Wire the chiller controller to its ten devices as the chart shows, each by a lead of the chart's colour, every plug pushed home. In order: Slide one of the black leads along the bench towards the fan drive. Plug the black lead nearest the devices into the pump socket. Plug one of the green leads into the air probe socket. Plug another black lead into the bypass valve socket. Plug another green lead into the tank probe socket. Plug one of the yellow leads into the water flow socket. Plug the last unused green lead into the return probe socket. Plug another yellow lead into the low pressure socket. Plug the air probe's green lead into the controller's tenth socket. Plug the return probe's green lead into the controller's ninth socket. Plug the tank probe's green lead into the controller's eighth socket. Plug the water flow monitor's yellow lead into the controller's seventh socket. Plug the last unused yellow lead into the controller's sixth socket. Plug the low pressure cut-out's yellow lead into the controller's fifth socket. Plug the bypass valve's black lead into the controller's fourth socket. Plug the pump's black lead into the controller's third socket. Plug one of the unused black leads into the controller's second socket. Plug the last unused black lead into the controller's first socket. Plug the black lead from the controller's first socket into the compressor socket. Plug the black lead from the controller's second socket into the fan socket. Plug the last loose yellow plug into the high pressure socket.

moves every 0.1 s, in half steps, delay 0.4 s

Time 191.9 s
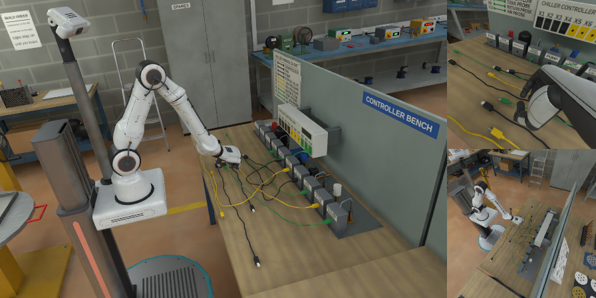C528 R488720605484590540593499538002t524550655i525585657m509561605r486557594l470555584e426573541

R483524544500496500500
R488524532
R493526517502498499500
R498526507
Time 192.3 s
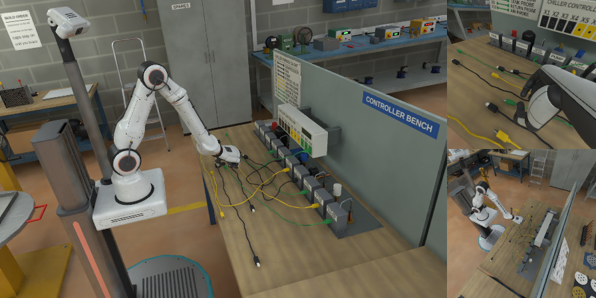C528 R485724612482590540592500540005t524548655i525586656m509562605r486557594l470555584e428575546

R497524500
R497518497
R497510497
R500502497
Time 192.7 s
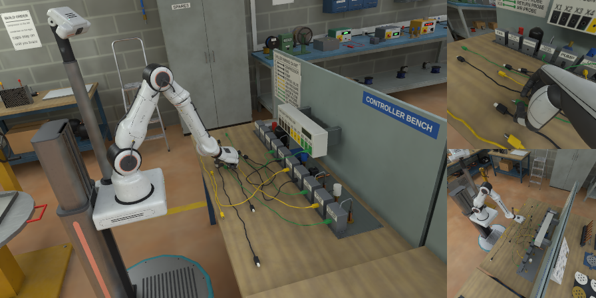C528 R484730618482590539591500541005t524548655i525586656m509562605r486557594l470555584e431579551

hold
hold
hold
hold
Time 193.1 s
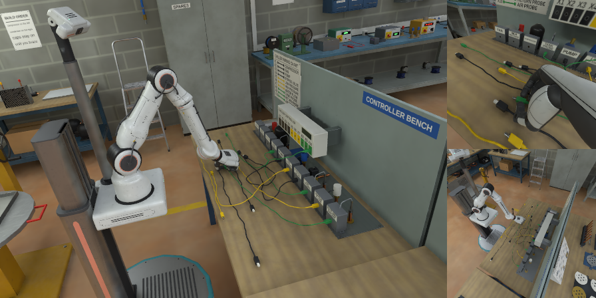C528 R484733618482590540591500541005t524548655i525586656m509562605r486557594l470555584e433581553

R499500498
R499502498
R499504498
R499504498t500503500i500498500
Rt500505500i500496500
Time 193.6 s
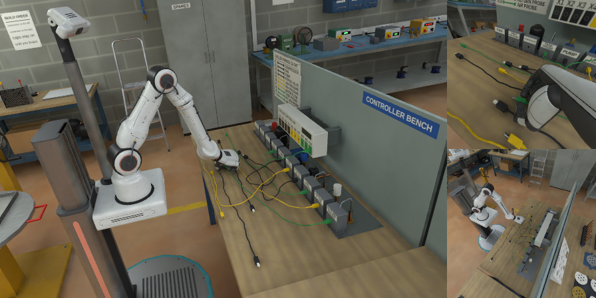C528 R484733618482590540591500541005t524548655i525586656m509562605r486557594l470555584e433581553

hold
Ri500495500
Rt500502499i501497499r500500499
Rt501510495i502489495m500500497r500500496l501501497
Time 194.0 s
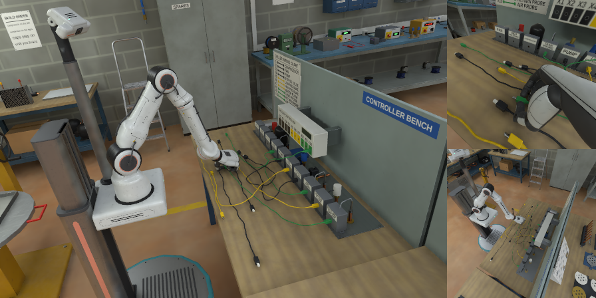C528 R484733618482590540591499541002t525550654i525584656m509562605r486557594l470555584e434582553

Rt502518491i504483490m500500495l501501496
Rt502519490i504481489r500500496
Rm500500495r500500496l501501496
Rt502519491m500500496r500500496
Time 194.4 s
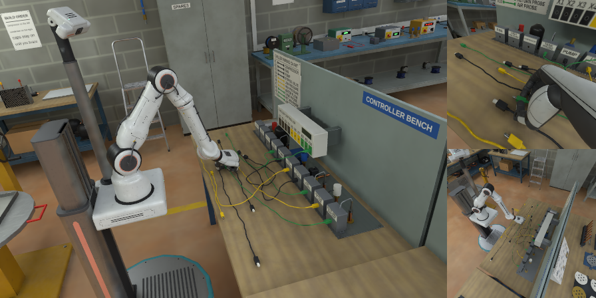C528 R484733618483590540591499541000t525552654i526582656m509561604r486557593l470556584e434582553

Ri493484491m500500496r500501496l501501497
Rm500500496r500501496l500501497
Rm500500496r499501496l500500497
Ri502480489m500500496r499501496l500501497
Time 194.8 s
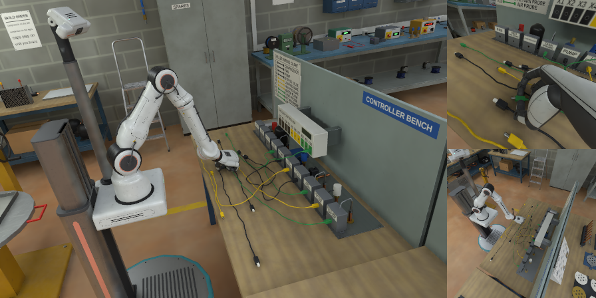C528 R484733618482590540591500541000t525552654i538580656m509562598r486557587l470557578e434582553

Rt503520490m500501496r499501497l500501497
hold
R499498498m500502498r500502498l500501498
R499492498
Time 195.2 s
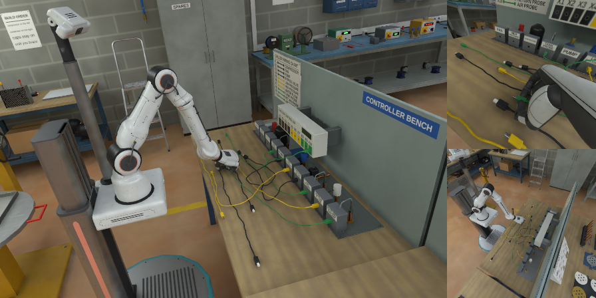C528 R484733618482590540591500541000t524553654i527582657m509562593r486558583l470558575e434582553

R499484498
R500472494502502499500t502516492i497485491m500501499r499502499
R502458493503504497500t502511495i496489494m500501498r499502498l500501499
R506446489507508496500t501509496i496491495
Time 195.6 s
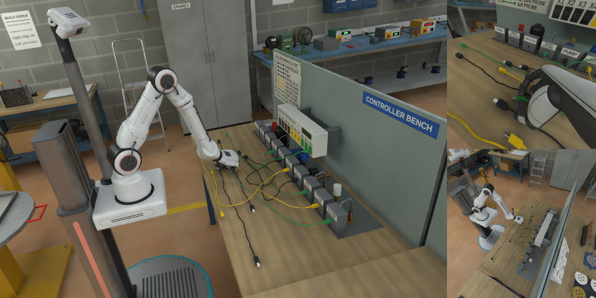C528 R484733618482590540591500541000t524553654i532581657m509564589r486560580l469560572e433581553

R510440484510514494500t503511495i500488494r500501499
R513432478512520489500t503514494i502486493m500499501l501499501
R516424476514524483500t504516493i503484492r500500501
R517422474514526480500t503518491i502482490
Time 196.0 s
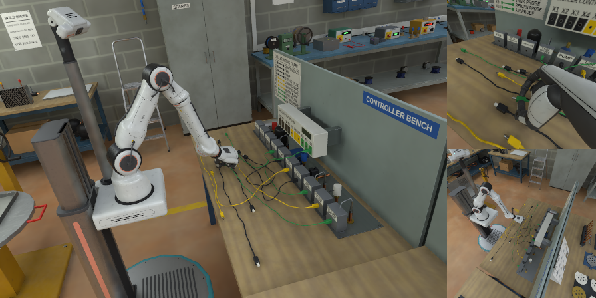C528 R485724617486589543592497538000t523552654i527582657m509565588r485562578l468561571e428576549

R519424473513528478500t504519490i503481488
R523428472511528477500t504521489i504480488
R526432469509528476500
R532442467506530476500
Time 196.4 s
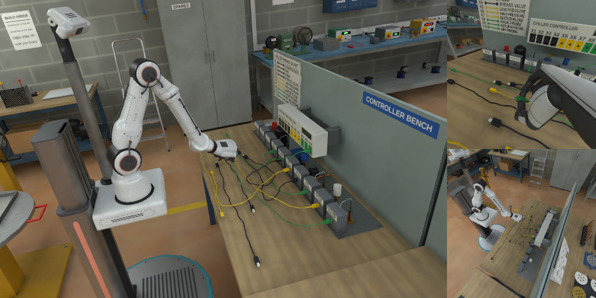C528 R489708612504585552596483521000t523552654i526582657m509564588r486561579l469560572e417569542

R539450463503532479500
R547462462499532480500
R551468458497534481500
R553478457494536484500
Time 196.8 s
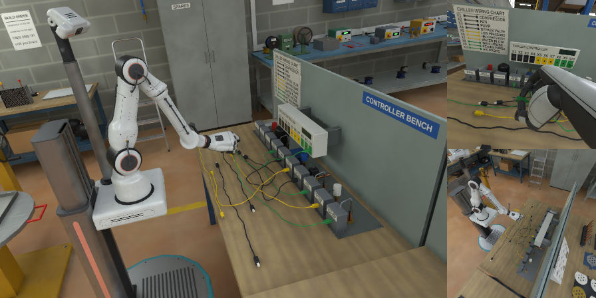C528 R496693606530579554594466498000t523553654i527582657m509564589r486561579l469560572e408565538

R555482457492536485500
R557486458492536488500
R557488458491538489500
R554488461489538491500
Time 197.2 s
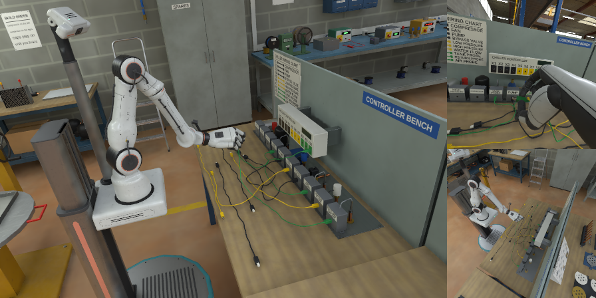C528 R508686596551574543586454477000t523553654i527582657m509564589r486561579l469560572e408565540

R552488462491538492500
R553488464492538494500
R552488465493538495500
R552488465496540495500
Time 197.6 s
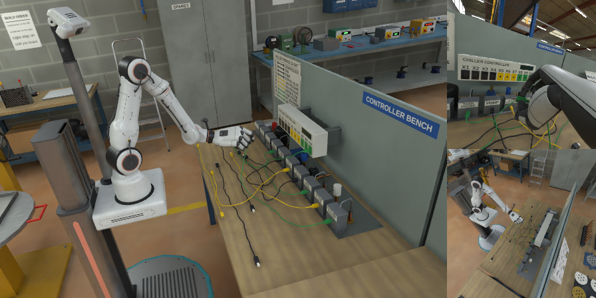C528 R519683587564572526575447461000t523553654i527582657m509564589r486561579l469560572e411567544

R550488467497540497500
R549492468498540501500
R550494469501540502500
R551498474503538503500
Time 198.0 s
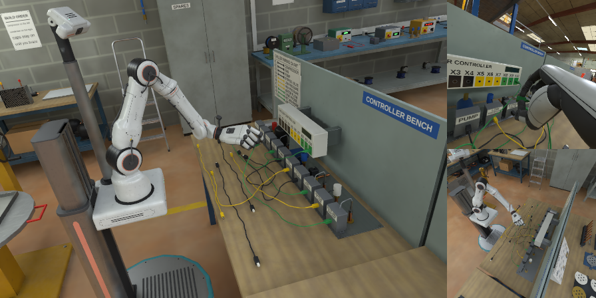C528 R532680577571571501558443442000t523553654i527582657m509564589r486561579l469560572e419573551

R553502475504536505500
R553504478507536505500
R553506478510536505500
R552508481514534507500
